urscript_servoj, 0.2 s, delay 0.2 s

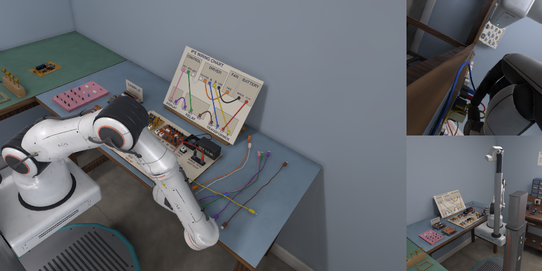R joints 66 50 102 -89 -128 -17, 411 -236 874, 84 51 -20, -52 86 3, 0, tips 24 55 155, 26 77 158, 9 64 89, -14 61 79, -32 59 72. Torso joints 503. Base. Camera -122 -700 1719, 62 42 -66, 63 -77 11
servoj([1.1597, 0.8734, 1.7816, -1.5557, -2.2264, -0.2898])
rq_move(255)
set_thumb([0.024, 0.055, 0.155])
set_index([0.026, 0.077, 0.158])
set_middle([0.009, 0.064, 0.089])
set_ring([-0.014, 0.061, 0.079])
set_little([-0.032, 0.059, 0.072])
set_torso([0.503])
set_base([0.000, 0.000, 0.0000])

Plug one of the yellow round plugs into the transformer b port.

servoj([1.1585, 0.8960, 1.7733, -1.5668, -2.2119, -0.3046])
set_thumb([0.029, 0.082, 0.138])
set_index([0.033, 0.050, 0.139])
set_middle([0.009, 0.064, 0.088])
set_ring([-0.014, 0.062, 0.078])
set_little([-0.031, 0.059, 0.072])
set_base([0.000, 0.000, 0.0002])
